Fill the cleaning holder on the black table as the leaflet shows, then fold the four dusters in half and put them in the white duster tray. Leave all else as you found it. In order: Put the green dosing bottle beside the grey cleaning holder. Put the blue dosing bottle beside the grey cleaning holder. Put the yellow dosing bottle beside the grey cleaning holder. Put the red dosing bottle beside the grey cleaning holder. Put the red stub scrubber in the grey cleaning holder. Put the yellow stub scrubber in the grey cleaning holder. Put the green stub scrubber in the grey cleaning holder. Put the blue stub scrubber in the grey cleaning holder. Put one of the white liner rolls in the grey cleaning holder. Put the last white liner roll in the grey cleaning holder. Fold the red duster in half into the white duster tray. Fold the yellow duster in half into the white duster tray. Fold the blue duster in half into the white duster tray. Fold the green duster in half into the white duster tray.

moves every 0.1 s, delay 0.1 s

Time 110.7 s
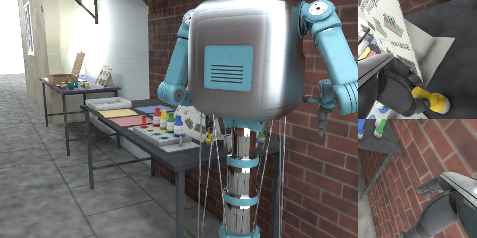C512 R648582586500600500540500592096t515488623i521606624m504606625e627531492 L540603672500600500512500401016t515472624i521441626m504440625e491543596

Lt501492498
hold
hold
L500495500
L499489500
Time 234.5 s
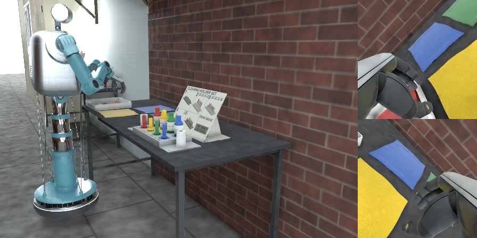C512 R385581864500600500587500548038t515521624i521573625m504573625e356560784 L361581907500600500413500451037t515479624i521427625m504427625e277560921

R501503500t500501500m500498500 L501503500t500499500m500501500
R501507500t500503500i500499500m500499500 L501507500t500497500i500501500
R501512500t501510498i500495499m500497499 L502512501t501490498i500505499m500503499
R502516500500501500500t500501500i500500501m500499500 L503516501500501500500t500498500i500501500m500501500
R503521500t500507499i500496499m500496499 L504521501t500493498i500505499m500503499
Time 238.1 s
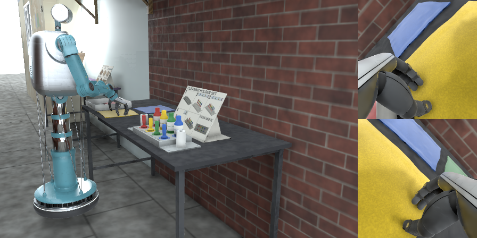C512 R390622864500600500589500546033t515523624i521571625m504571625e348563783 L367622908500600500411500454032t515477624i521429625m504429626e275563914

L500504500
R499504500t501500500m501500500 Li500499500m500499499
hold
L499504500m500499500
Lt501500501m500499501
hold
Lm500499501
Li500498501
Ri500502500 Lt502501500
R499503500i500499500 Lt501498499i500499500
Rt501510498i500493498m500497499 Lt501488498i500506499m500503500
R499504500t502520495i500487496m500494498 Lt502479495i500512497m500506498
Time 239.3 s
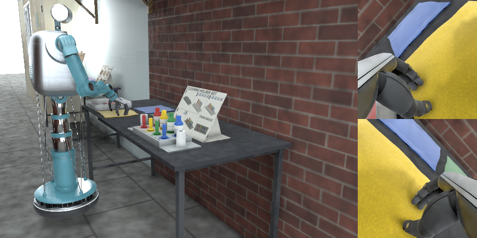C512 R390622864500600500589500545033t515522624i521570625m504571625e348563783 L368622908500600500411500454032t515477624i521430625m504429625e275563914

Rt503526492i499483495m500492498 Lt503473491i499516495m500509497
Ri499487496m500492498 L499503500t502478492i499514495m500509497
R499503499t501512496i500492498m500492499 Lt501488495i500509497
Rt501510497i500491498m500494499 L499503500t501491497i500508498m500504499
R499504499t501511497m500495500 L499504500m500503500
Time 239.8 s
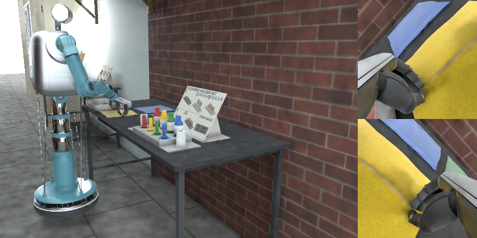C512 R390623865500600500589500546005t516541620i521559622m504563623e348564783 L368623909500600500411500454002t516456619i521440622m504438622e275563914

Rt500509497i499491498 Lt500495499i500507499
Rt500505499i500494499m500497500 Lt500499500i500504499m500501501
Rt500509497i500491498m500496499 Lt501491497i500509498m500504500
Rm500496499
Rt501514495i499488496m500494498 Lt501488496i499511497m500505499
Rt501516494i499487495m500494498 Lt501487495i499512496m500505499
Rm500494498 Lt501486494i499513495m500505498
Rt501517493i500486495m500494498 Lt501486494m501505498
R499504499 Li500514495
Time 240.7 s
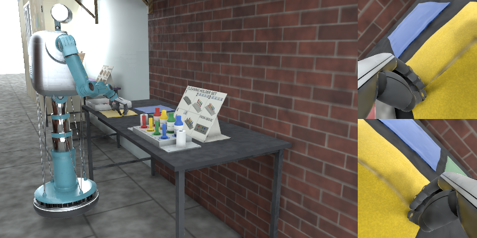C512 R390622865500600501589500546002t517541622i521557624m504558624e348563783 L368623908501600500411501454000t516456621i520441624m504442623e275563914

Ri499485495 L498504500
Rm500494498 Lt501485493m500505498
Rt501518493i498485494
Ri499484494m501494498
Rt502519492 Lm500505499
Rm501493497 Li499514495
Ri499483493 L499503500
R499502498t502520491 L498502500500501501500t501484493m500505498
R499499497 L498499500i499515495
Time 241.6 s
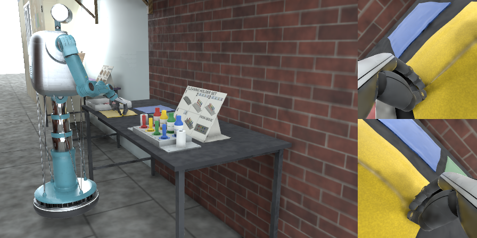C512 R390622865500600501589500546001t516541622i521557625m505556624e348563783 L368622909501600500411501454000t517456621i521441624m504443624e275563914

R500495497 L498495499m500505498
R500491498 L499490499t501484493m500505498
R500486499 L500485500t501483493i499516494
R500483499 L500482501m500504498
R501482500 L500482501t501482492m501505498
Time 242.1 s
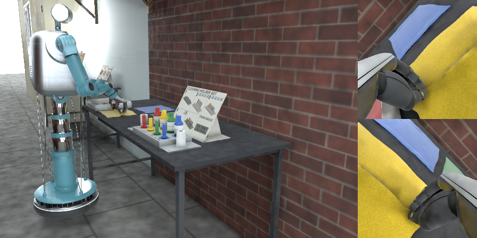C512 R390618864500600500589500545000t515541622i519557625m505555624e348563782 L367618908500600500411500455000t517456622i521442625m504445623e274563915

R501482500 L500482500i499517493
R500482500499501500500 L500482500
R500482500 L500482500i498517493
R500482500 L500482500
R500482499500500500500 L500481500
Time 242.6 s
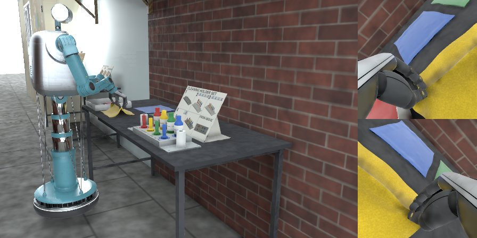C512 R390608864500600499589500545000t515541622i519557625m505555624e350563782 L367608908500600500411500455000t518456622i523442625m505447623e274562917

R500482500 L500481500
R500482500 L500482500500500501500
R500482500e507497501 L500482501
R500482500 L500482500
R500482499 L500482499e505496506
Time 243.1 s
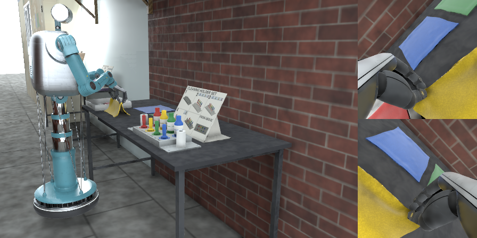C512 R390598864500600500589500545000t515541622i519557625m505555624e352562782 L367598908499600500411499455000t517455622i522442625m505447623e276561918

R500481499 L500482499
R501481499 L500481499
R501482499499499500500 L499482498500499500500
R500482499 L499482498
R500482499500499500500 L499482498500499500500
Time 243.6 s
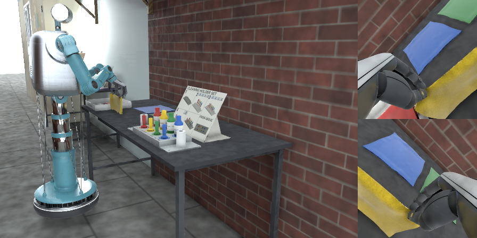C512 R390588863500600499589500545000t515541622i519557625m505555624e355561783 L367588908500600500411500455000t517455622i522442625m505447623e279560920

R501482499500499500500 L499482497500499501500
R501482498500499500500 L499482497500499501500
R501483498500499500500 L499482497500499500500
R500485499 L499485498500499500500
R500487499500499500500 L499488498
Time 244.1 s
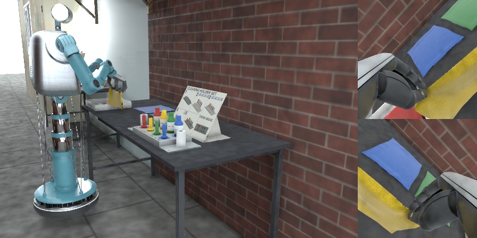C512 R390578863500600499588500547000t515541622i519557625m505555624e357559785 L366578906499600500412499453000t517455622i522442625m505447623e283559920

R500490499 L500491499500499500500
R501493499 L500493499
R500496500 L500496499
L500498500
hold
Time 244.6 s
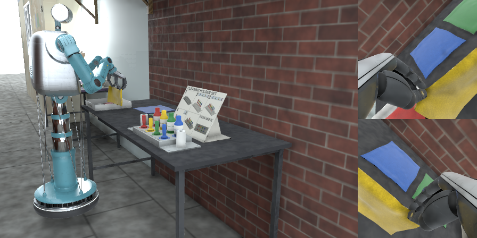C512 R390573862500600499588500548000t515541622i519557625m505555624e359558786 L366573906500600500412500452000t517455622i522442625m505447623e285558920

hold
hold
hold
hold
hold
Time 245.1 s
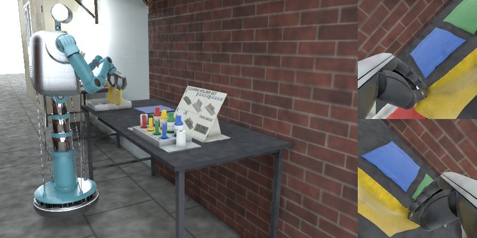C512 R390573862500600499588500548000t515541622i519557625m505555624e359558786 L366573906499600500412499452000t517455622i522442625m505447623e285558920

hold
hold
hold
hold
hold
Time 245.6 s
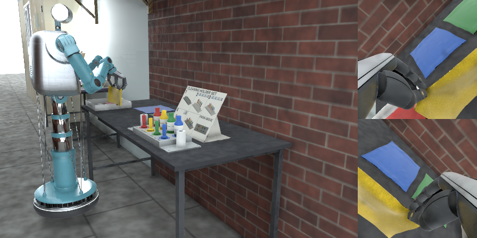C512 R390573862500600499588500548000t515541622i519557625m505555624e359558786 L366573906499600500412499452000t517455622i522442625m505447623e285558920

hold
hold
hold
hold
hold
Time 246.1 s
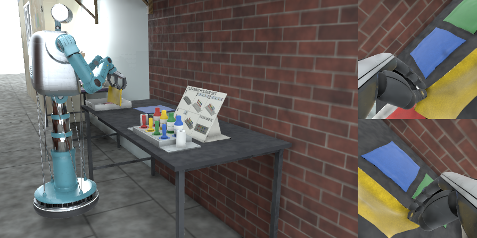C512 R390573862500600499588500548000t515541622i519557625m505555624e359558786 L366573906499600500412499452000t517455622i522442625m505447623e285558920

hold
B500505500
B499514500
B498524501
B497534501
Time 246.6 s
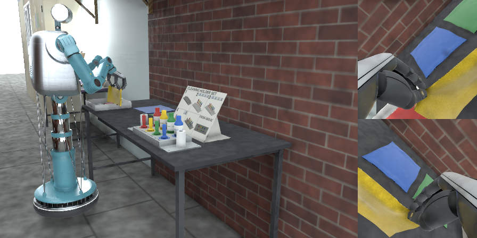C512 R389574864500600500588500548000t515541622i519557625m505555624e358558788 L365573907499600500412499452000t517455622i522442625m505447623e284558922

B497544501
B497552501
B496557501
B495561501
B495564501
